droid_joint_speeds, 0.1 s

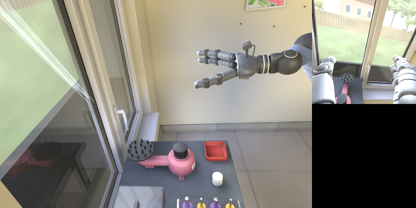R joints -14 68 51 143 -56 -41 -167, 641 -551 1200, 99 -13 -7, -12 -98 13, 152, tips 0 -92 177, 15 90 178, -15 90 178. Torso joints 554. Base. Camera 702 138 1510, 14 -83 -54, -99 -10 -11

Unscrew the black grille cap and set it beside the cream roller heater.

[-0.03, 0.10, -0.02, -0.01, -0.10, 0.05, 0.59, 0.00, 0.000, 0.060, 0.000, 0.000, -0.060, 0.000, 0.000, -0.060, 0.000, 0.001, 0.000, 0.000, 0.00]
